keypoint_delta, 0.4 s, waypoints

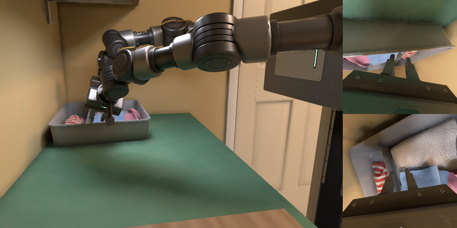R -307 218 1053, -30 92 25, 94 25 21, 28. L -254 209 827, -46 63 63, -89 -34 -31, 29. Base. Camera 301, 0 24 97, 100 0 0

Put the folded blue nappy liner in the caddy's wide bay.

R502483501491497497499501500 L505484490492496498499502500 B500500500
